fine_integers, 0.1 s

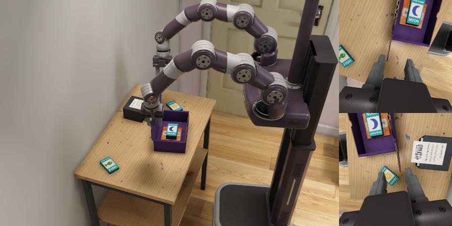R 552 -176 233, -2 29 -96, 100 2 -1, 39. L 545 164 239, -1 -29 -96, -100 -1 2, 40. Base. Camera 318 1453 1403, 9 -76 -65, -99 -11 -1
55209,-17616,23284,-20376,-20758,-2918,3946,54510,16362,23874,20768,-20415,2841,4047,0,0,0

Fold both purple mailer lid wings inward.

56112,-17254,22604,-20521,-20499,-3164,3946,55959,16806,22919,20560,-20547,3286,4047,-6,2,-1
